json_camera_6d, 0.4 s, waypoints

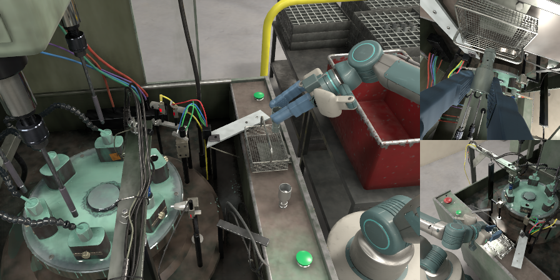R 173 -60 944, -78 48 39, 6 69 -72, 28. Camera 751, -5 -73 -68
{"arm": {"position": [0.173, -0.060, 0.944], "rotation": [0.618, 0.541, 0.570, 0.065, 0.688, -0.723], "gripper": 0.028}}

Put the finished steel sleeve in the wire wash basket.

{"arm": {"position": [0.181, -0.042, 0.966], "rotation": [0.627, 0.536, 0.565, 0.065, 0.687, -0.724], "gripper": 0.000}}
